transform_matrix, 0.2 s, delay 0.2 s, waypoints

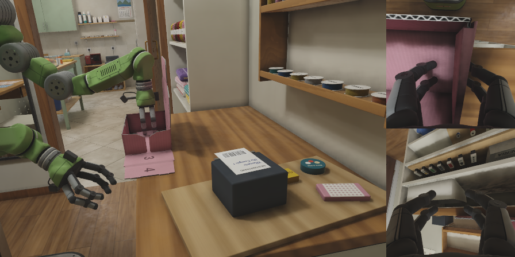R 428 -249 804, 77 -28 -58, 34 94 0, 55, tips 18 -36 146, 18 36 147, -18 35 146, -18 -35 146. L 563 100 857, 1 -3 -100, -1 100 -3, 55, tips 18 36 147, 18 -35 147, -18 -35 147, -18 35 146. Base. Camera 580 -942 1193, 14 94 -32, 98 -16 -6
right matrix: -0.539 0.345 0.768 0.428 0.201 0.939 -0.280 -0.249 -0.818 0.004 -0.576 0.804; gripper: 0.055; thumb: 0.018 -0.036 0.146; index: 0.018 0.036 0.147; middle: -0.018 0.035 0.146; ring: -0.018 -0.035 0.146
left matrix: -1.000 -0.013 0.009 0.563 -0.013 1.000 -0.026 0.100 -0.008 -0.026 -1.000 0.857; gripper: 0.055; thumb: 0.018 0.036 0.147; index: 0.018 -0.035 0.147; middle: -0.018 -0.035 0.147; ring: -0.018 0.035 0.146
base: 0.000 0.000 0.000

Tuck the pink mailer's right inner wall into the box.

right matrix: -0.540 0.345 0.768 0.456 0.202 0.939 -0.279 -0.247 -0.817 0.004 -0.577 0.806; index: 0.018 0.035 0.147; middle: -0.018 0.036 0.146
left matrix: -1.000 -0.014 0.004 0.561 -0.014 1.000 -0.006 0.099 -0.003 -0.006 -1.000 0.844; gripper: 0.065; thumb: 0.018 0.035 0.146; index: 0.018 -0.045 0.149; middle: -0.018 -0.044 0.148
